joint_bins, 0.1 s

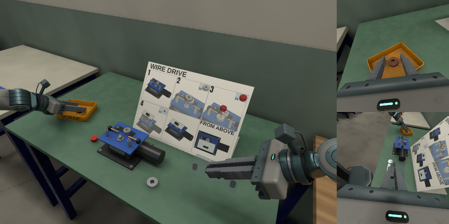R joints -5 70 15 111 -63 75 -55, 482 -392 1027, 25 76 -60, 95 -32 -1, 13. L joints 77 43 -101 83 -141 21 52, 841 229 877, 74 -34 -58, -42 -91 0, 54. Torso joints 726. Base. Camera 142 -337 1445, 79 15 -60, 19 -98 2

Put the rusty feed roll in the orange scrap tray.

128 128 128 128 128 128 128 1 135 130 126 133 135 132 124 107 128 128 128 128
